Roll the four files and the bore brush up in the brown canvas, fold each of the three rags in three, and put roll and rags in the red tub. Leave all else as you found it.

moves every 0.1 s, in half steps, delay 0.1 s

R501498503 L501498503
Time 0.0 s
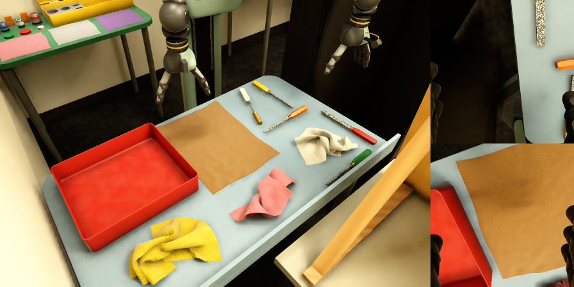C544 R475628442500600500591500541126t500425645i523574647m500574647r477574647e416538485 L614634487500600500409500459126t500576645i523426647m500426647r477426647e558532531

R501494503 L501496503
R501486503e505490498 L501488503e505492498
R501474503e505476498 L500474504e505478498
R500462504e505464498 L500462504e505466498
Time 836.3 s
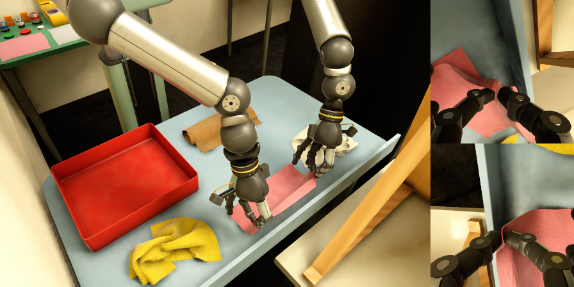C544 R524652344521594473444534575000t500491644i523577645m500508646r477578645e447548389 L568654382487590458524461411000t500504645i523423645m500489649r477422645e558550478

L497504501506522480500
R496500502 L497504501505522482500
R496502502 L496504502505522482500
R496502502 L498502503508524481500
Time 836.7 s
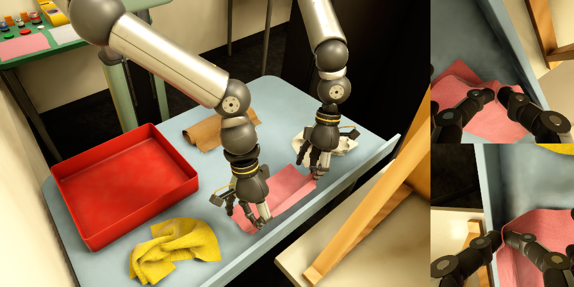C544 R524652344521594473444534575000t500491644i523577645m500508646r477578645e447549389 L568656382493592463503463407000t500504645i523423645m500489649r477422645e555548473

R496502502 L498504503509526479500e475506476
L498506503509526479500
R496502502 L495508504509528479500e475514476
R496502502 L495506504509528479500e476514479
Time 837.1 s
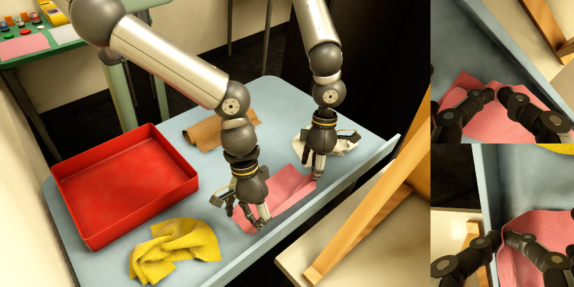C544 R524653344520594473444534575000t500491644i523577645m500508646r477578645e447549389 L568657382499595468482469407000t500504645i523423645m500489649r477422645e552548469

R493502503 L494506506510528481500
R495502504 L495504504510528481500e472510474
L496504502509526482500
R496500502 L497508505510524485500
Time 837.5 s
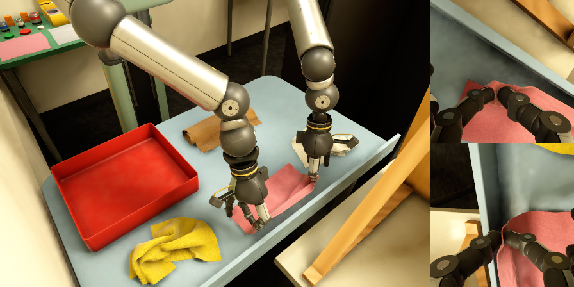C544 R523654344521594473444534575000t500491644i523577645m500508646r477578645e447550389 L567659382507596474458479412000t500504645i523423645m500489649r477422645e548549465

R496500502 L497504505509522487500e474516481
R495502504 L497502505508518488500
L495504504507514490500
L498502503504510493500
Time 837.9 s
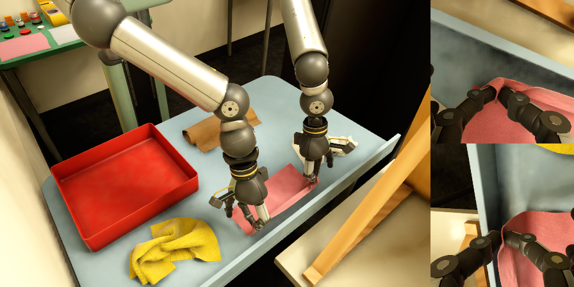C544 R523655344521594473444534575000t500491644i523577645m500508646r477578645e447550389 L567661383513597479441491420000t500504645i523423645m500489649r477422645e544550462

R494498501 L498500503502506497500
hold
R498498503
L498496503501500498500
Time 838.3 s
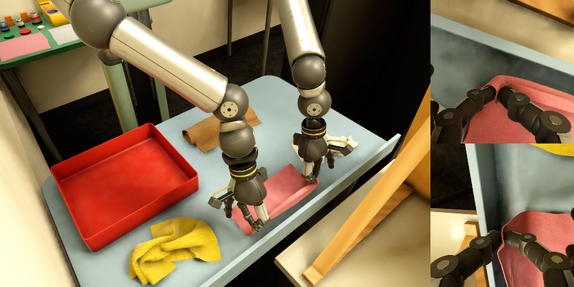C544 R523655344521594472444534575000t500491644i523577645m500508646r477578645e447550389 L567661383514597480438493422000t500504645i523423645m500489649r477422645e542550460

hold
L498498503500500500500
hold
hold
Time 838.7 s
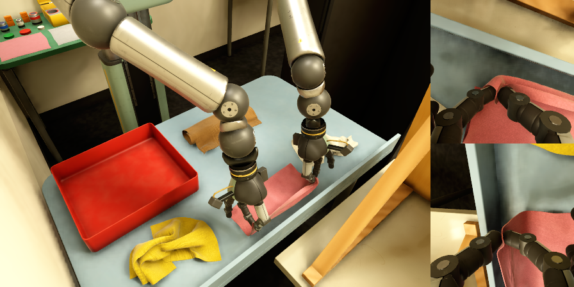C544 R523655344521594473444534575000t500491644i523577645m500508646r477578645e447550389 L567661383515597481438494422000t500504645i523423645m500489649r477422645e542550460

R495502504502500501500 L498504503500502500500
R493508507503500502500 L497510505500504500500
R491514511505500503500 L497514505501506498500
R490516512507500504500 L496516507501508498500e489528498
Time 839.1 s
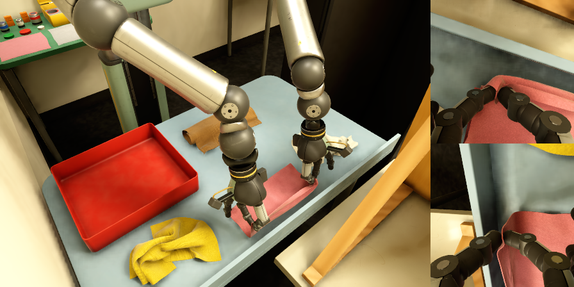C544 R523657345519595474443532576000t500491644i523577645m500508646r477578645e447551390 L567663383514597481436494423000t500504645i523423645m500489649r477422645e542551460

R487516516507500507500 L492512512503508499500e493526500
R482516519507500507500 L492508516504508501500e493518503
R482516524510500507500 L487506520506508502500
R479516524510500507500 L482504524508506503500
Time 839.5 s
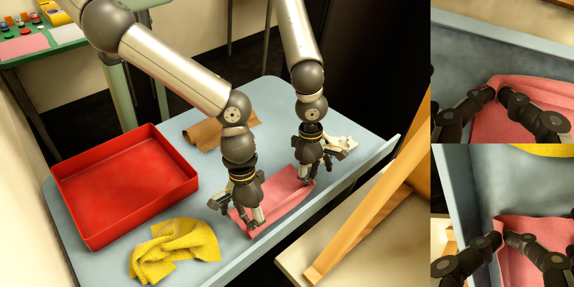C544 R520661349515597480442525577000t500491644i523577645m500508646r477578645e449554392 L565666385513598482431496427000t500504645i523423645m500489649r477422645e542554461

R478514526510500507500 L481502526507504504500
R477512528509502508500 L480500527505504503500
R476510529509502508500 L480500530505504503500
R478508529508500506500 L483498529505504503500
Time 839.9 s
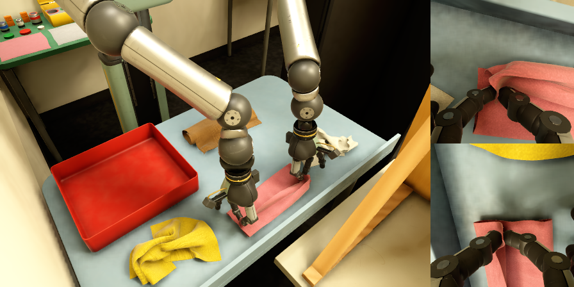C544 R517664353510599486441517579000t500491644i523577645m500508646r477578645e450556394 L562667390510599486429497430000t500504645i523423645m500489649r477422645e544553462

R478506526508500506500 L481500528507506504500
R480506523508500506500 L482500524508506506500
R483504518507500504500 L484498521507506504500
R486502514505500503500 L489498517505504503500
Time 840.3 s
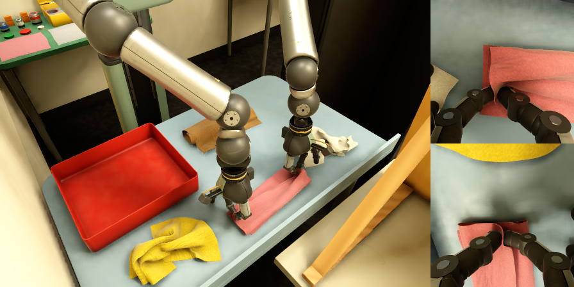C544 R512667359505600493441509580000t500491644i523577645m500508646r477578645e450557393 L558667396506599491426499433000t500504644i523423645m500489649r477422645e546552464

hold
hold
hold
hold
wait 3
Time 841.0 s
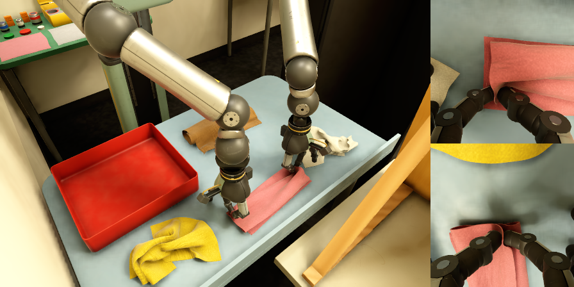C544 R511667360504600495441507580000t500491644i523577645m500508646r477578645e449557393 L557667397505600493425499434000t500504644i523423645m500489649r477422645e547552464

R494498506 L494498508
R493500507502500501500 L493500514503500499500
R490500508 L493500514
R490502508502500501500 L493500514502500501500t500491496i500499500
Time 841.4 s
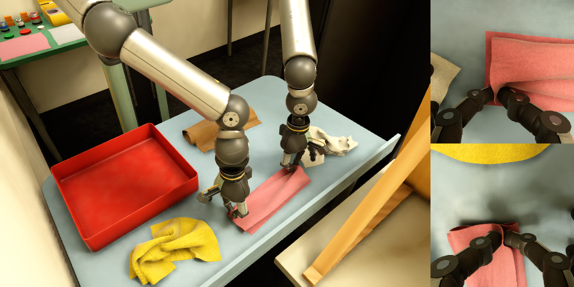C544 R511667361504600496441506580000t500491644i523577645m500508646r477578645e449557393 L556668399505600494425500434000t500504644i523423645m500489649r477422645e547551465

R491500506t500506498i500507497m500490496r500506497 L497498512t500495497i500493497m500516492r500494497
R493498507t500501500i500516492m500497499r500516491 L500498507t500499499i500486492m500510495r500483491
R493496507t500495500i500520488m500505500r500518489 L501498506t500506500i500486492m500502497r500482489
R492498509t500497500i500516490m500502500r500517489 L502498508t500504501i500484489m500504498r500485490
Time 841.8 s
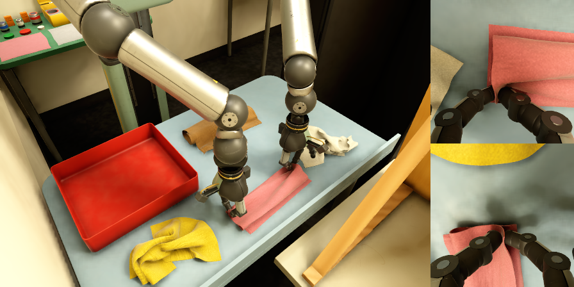C544 R510668362503600496441505580000t500491645i523584642m500508646r477584642e448557392 L556668400504600494425499434000t500505644i523416642m500490649r477416642e548551466

R486498514t500494500i500511491m500506500r500511492 L508498513t500507501i500486490m500501498
R481498518502500501500t500497500m500503500r500507494 L515498517m500502499r500494495
R480500520t500497500m500503500 L517498521t500508500m500497499
R481500518502500501500i500502499r500501499 L514498519m500495500r500496496
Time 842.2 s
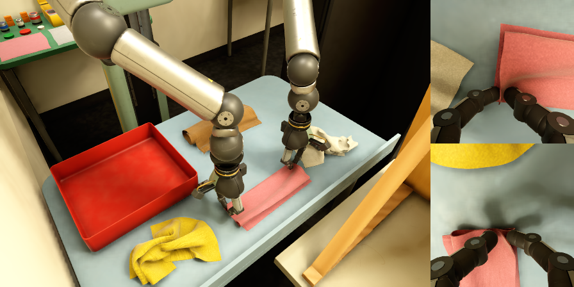C544 R507668365503600496441505580009t500486645i523600631m500513646r477601630e445556390 L558668403504600494425500434003t500512645i523398629m500491646r477402633e550551467

R487498513502500501500 L507500512t500503499
Ri500501499 Lt500501500r500496496
Ri500502498r500503497 Lr500498498
hold
R496496502t500499500m500502500 L498496503t500501500m500498500
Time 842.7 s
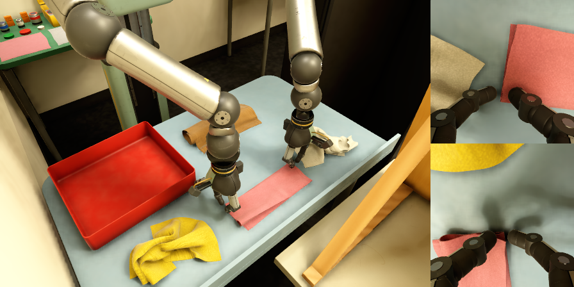C544 R505668366502600497441504580011t500485645i523601630m500513646r477601631e443555388 L560668405504600494425499434011t500516645i523397629m500487646r477402633e552550469

R495486504r500503497 L500488507498500499500r500498498
R491474506t500498500m500502500 L502480511497500498500
R490462508498500499500 L502472516497500498500t500501500m500499500r500497497
R487452508497500498500t500498500m500501500 L501466520495500497500t500502500m500499500
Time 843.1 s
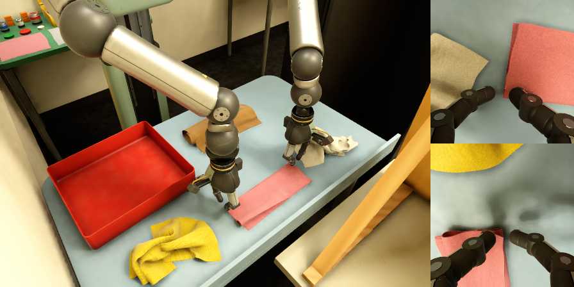C544 R505664367502600497441504580014t500484645i523602630m500515646r477600631e442553386 L561666406505600493425499434014t500517645i523397629m500485647r477405635e554549471

R482444505495506497500 L498464525493498496500m500499500r500495496
R474440502494516494500t500498500m500502500 L497464529493494496500m500498500
R471434497492524490500i500502498e447458467 L494462534492492494500t500501500
R467434495491528489500t500498500i500501500e449456471 L492462533490490493500t500501500r500496496
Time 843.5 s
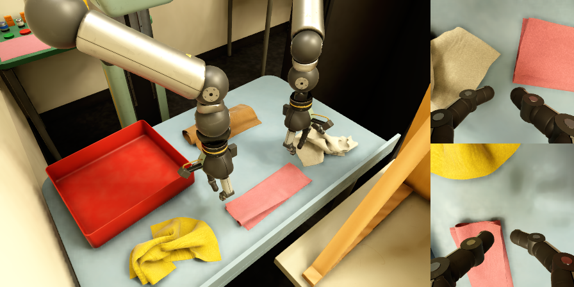C544 R501652368506600492447510585017t500482645i523603629m500517646r477600631e433545380 L561658412509599488427498432017t500518645i523397629m500483647r477401633e560542479

R473446497494526491500e456472480 L493468529491492496500t500502500m500499500r500496497
R481464497497520493500i500499501e474486488 L494478520494494498500t500501500
R489482498498510496500e492494494 L498490511t500501500
hold
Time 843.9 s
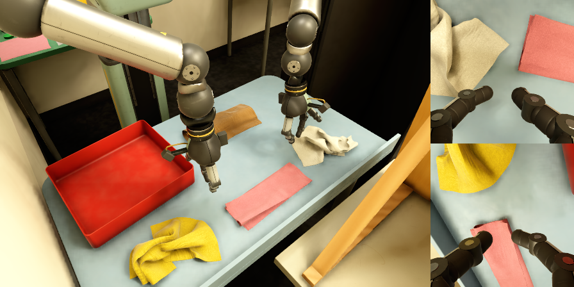C544 R496642366510599486464517592019t500480645i523602630m500517646r477600631e423538374 L559652417512598483431496428019t500519645i523397629m500482647r477398630e566538488

hold
R499498502500500500500i500502498
hold
R497496501500498500500
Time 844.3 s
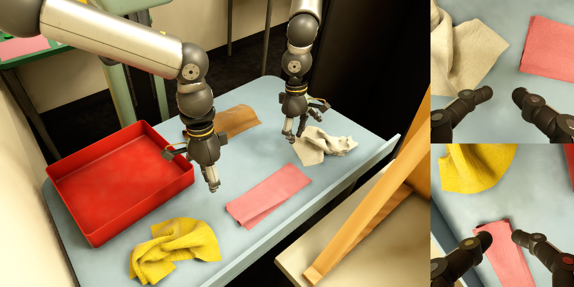C544 R496642366510598486464517592019t500480645i523601631m500517646r477600631e422537374 L560652417512598483431496428020t500520645i523397629m500482647r477397629e566538488

R498498496499494502500
R498500492497490501500
R499500490496486502500
R497498486495480504500
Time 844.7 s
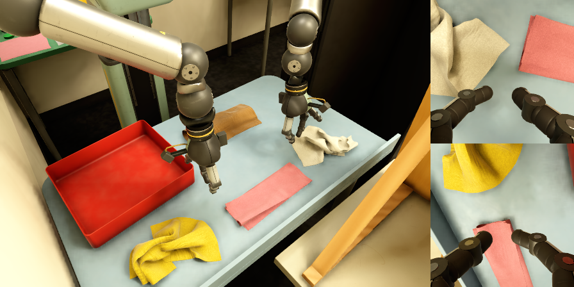C544 R496642365511598485459518589019t500480645i523601631m500517646r477600631e422537374 L560652417512598483431496428020t500520645i523397629m500482647r477397629e566538488

R497498483495476504500
R496500481493474503500
R494500479493470503500
R495500478492468504500
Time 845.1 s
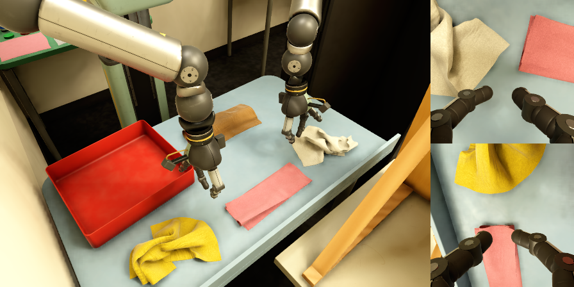C544 R496642361510598484445520581019t500480645i523601631m500517646r477600631e423536374 L560652417512598483431496428020t500520645i523397629m500482647r477397629e566538488

R498498474491468506500
R498500474493468507500
R497500476494466506500
R497500476493468507500
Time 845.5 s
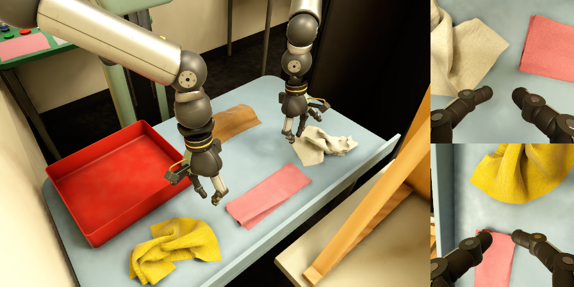C544 R495643355511598481424520561019t500480645i523601631m500517646r477600631e424534375 L560652417512598483431496428020t500520645i523397629m500482647r477397629e566538488

R497500476493470507500
R497500479493470507500
R497500479494472506500e504512501 Le499502497
R499504480496474507500e506520502
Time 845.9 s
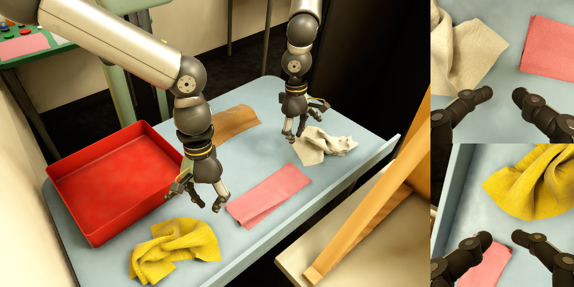C544 R495643350510597478412519543019t500480645i523601631m500517646r477600631e425533375 L560652417512598483431496428020t500520645i523397629m500482647r477397629e566538488

R495510478494474508500e511522502
R497512479494474508500e514522504
R497518479494472508500e516524505
R499520476493472510500e518528509
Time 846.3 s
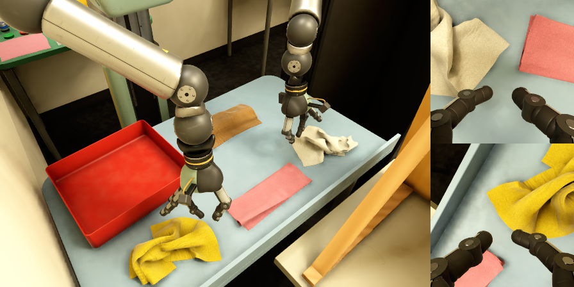C544 R495646344509597476403514521019t500480645i523601631m500517646r477600631e426536376 L560652417512598483431496428020t500520645i523397629m500482647r477397629e566538488

R497526476493472510500e522530510
R498528477493472510500e526530512
R498526477493472510500e523532513
R499526480493474510500e522534514
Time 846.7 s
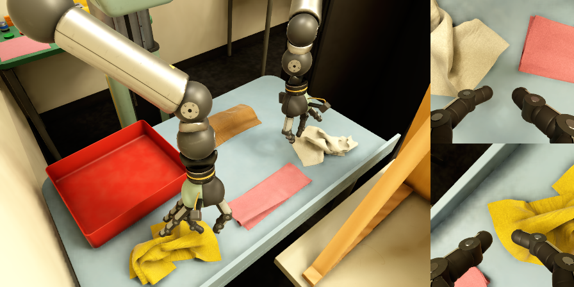C544 R495651339507596474400508502019t500480645i523601631m500517646r477600631e429541377 L560652417512598483431496428020t500520645i523397629m500482647r477397629e566538488

R498524482494478508500e522530514
R498522484497480508500e521528516
R498520489498484506500e517530514
R497512491497490505500e516522513
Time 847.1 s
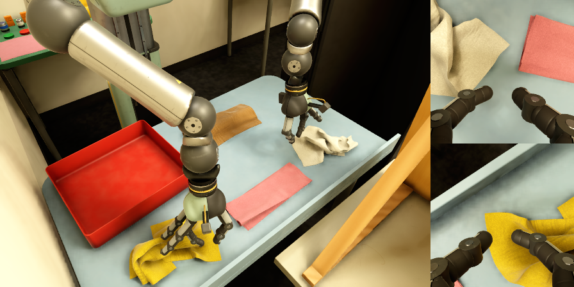C544 R495657335505596472401500484019t500480645i523601631m500517646r477600631e433547380 L560652417512598483431496428020t500520645i523397629m500482647r477397629e566538488

R496506495498494503500e511518509
R498500499
hold
hold
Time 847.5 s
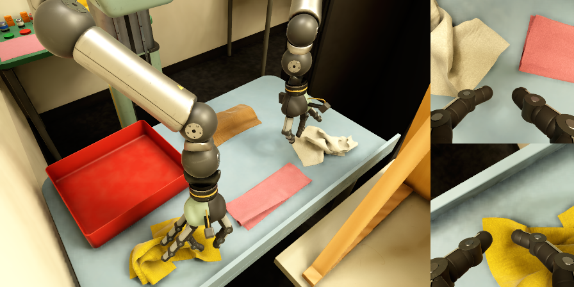C544 R495659333504596471402497478019t500480645i523601631m500517646r477600631e434550381 L560652417512598483431496428020t500520645i523397629m500482647r477397629e566538488

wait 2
R497506501
R497514501
R500524500
R501530498
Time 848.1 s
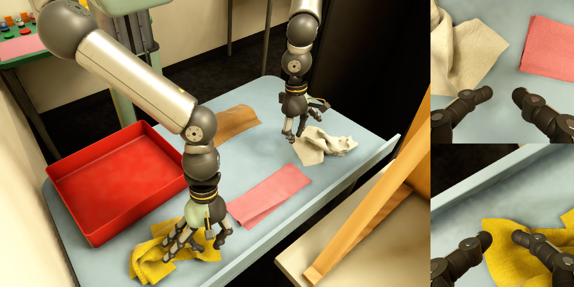C544 R495661333504596471402498479019t500480645i523601631m500517646r477600631e435552381 L560652417512598483431496428020t500520645i523397629m500482647r477397629e566538488

R501532498
R500532500
R500526500
R500518500
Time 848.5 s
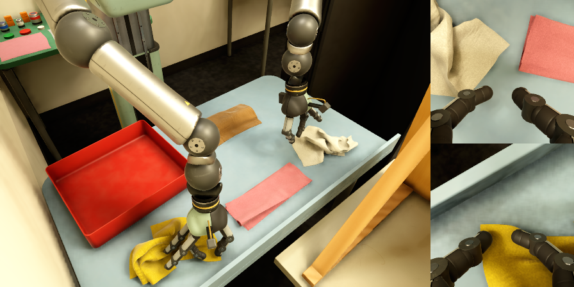C544 R496669332504596472402497479019t500480645i523601631m500517646r477600631e438558385 L560652417512598483431496428020t500520645i523397629m500482647r477397629e566538488

hold
L497498501
hold
Rt500497502
hold
Rt500496502m500501500
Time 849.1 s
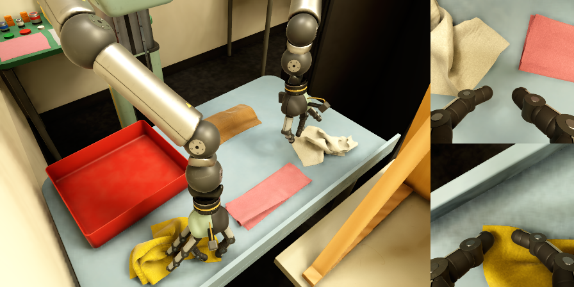C544 R497670332505596471402498478017t500482644i523601631m500518646r477600631e440560387 L560652417512598483431496428020t500520645i523397629m500482647r477397629e566538488

R492504502m500501501
Rt500495502
Rt500495502
hold
Rt500495503
Rt500498502i500502498m500498500r500502498
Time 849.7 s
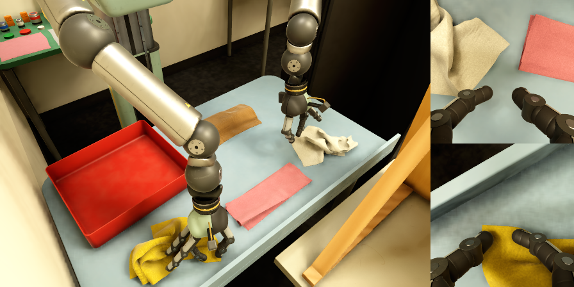C544 R496669332505596471402498478019t500481645i523601631m500518647r477600631e439560386 L560652417512598483431496428020t500520645i523397629m500482647r477397629e566538488

Rt500504501m500494500
Rt500505500
R494506501499500502500t500505500m500494500
Rt500505500m500494500
Rt500505500m500494500
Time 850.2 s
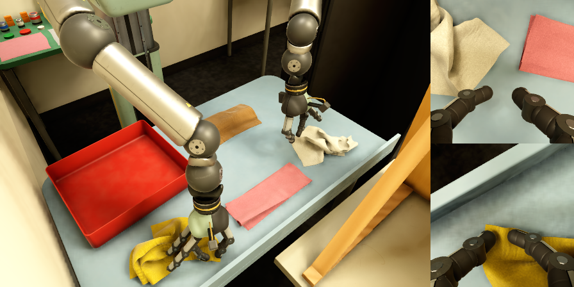C544 R497669332505596471402498478010t500485645i523600631m500513647r477600632e439559386 L560652417512598483431496428020t500520645i523397629m500482647r477397629e566538488

Rt500505500m500494499
Rt500505500m500494499
Rt500505500m500494500
Rt500505500
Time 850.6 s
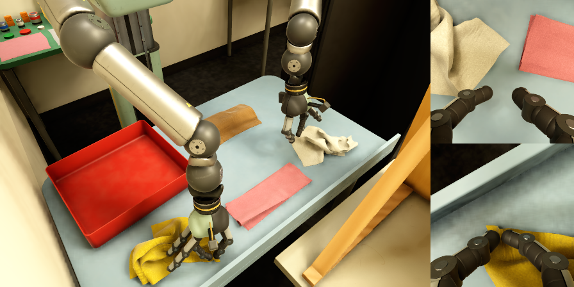C544 R497669332505595471402498478001t500489645i523600631m500507647r477600632e440559386 L560652417512598483431496428020t500520645i523397629m500482647r477397629e566538488

Rt500501499m500498499
Rt500506498i500502498m500491496r500502498
Rt500510496i500499501m500485493r500499500
Rt500513495i500495504m500482491r500496503
Ri500493505r500494504
Ri500493505r500496503
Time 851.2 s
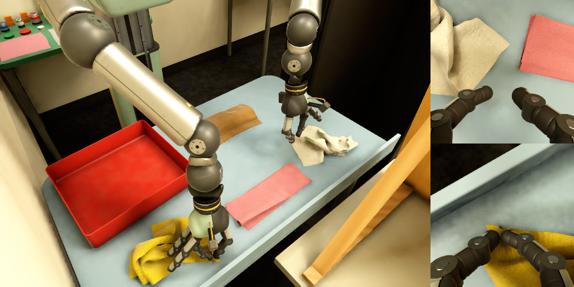C544 R497669332505595471402498478000t500489646i523599632m500506647r477597634e440559386 L560652417512598483431496428020t500520645i523397629m500482647r477397629e566538488

Ri500493505r500498502
Ri500493504
Ri500493504r500500499
Ri500494503r500499500
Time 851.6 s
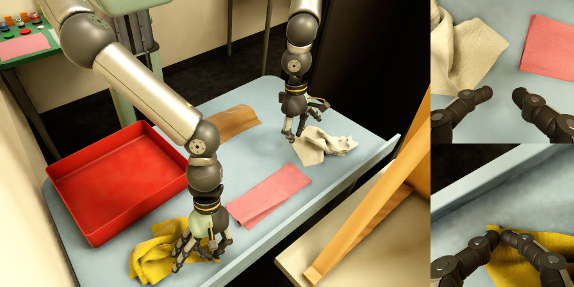C544 R497669332505595471402498478000t500489646i523589639m500506647r477590640e440559386 L560652417512598483431496428020t500520645i523397629m500482647r477397629e566538488

Ri500494503r500497502
Ri500494503r500493504
R491504503i500494503r500494503
R491488506503504499500r500497502
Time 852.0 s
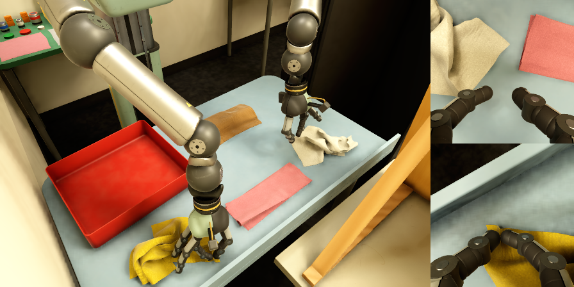C544 R497669332505595471402498478000t500489646i523582643m500506647r477587641e440559386 L560652417512598483431496428020t500520645i523397629m500482647r477397629e566538488

R493466507503506495500r500497501
R497442505503510492500t500511496m500484493
R497428508506514492500t500508497m500489495r500499500
R496430509506514492500t500507497i500503498m500490496
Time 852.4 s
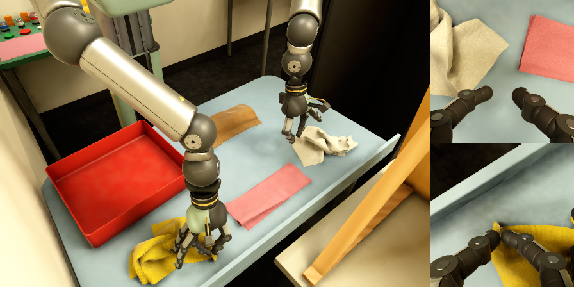C544 R496663333506596472402502483000t500489646i523578645m500506647r477581644e434554382 L560652417512598483431496428020t500520645i523397629m500482647r477397629e566538488

R494434508504514493500i500505498r500502499
R493440510504514493500t500509497i500504498m500488495
R495442511507514493500t500507497i500503498m500490496r500502499
R492440512507514493500i500502498r500503499
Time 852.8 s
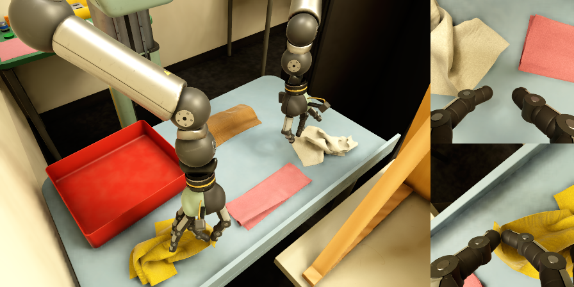C544 R496649334509596474401508493000t500489646i523582643m500506648r477582643e427544376 L560652417512598483431496428020t500520645i523397629m500482647r477397629e566538488

R492440512507514493500i500503498r500503498
R491442513507514493500i500503499
R493442514507514493500
R493442514506516494500
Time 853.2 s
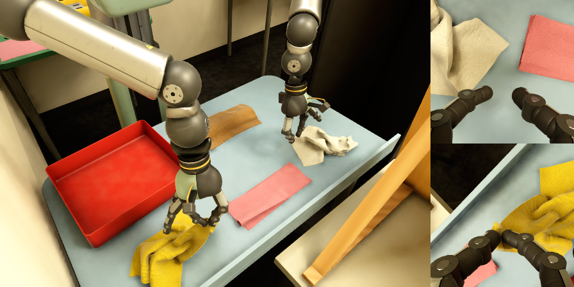C544 R495636337512597478401513505000t500489646i523585641m500506648r477585642e420538373 L560652417512598483431496428020t500520645i523397629m500482647r477397629e566538488

R493442514506516494500r500501500
R492444516507516497500
R493442514507516497500
R495440516504516498500
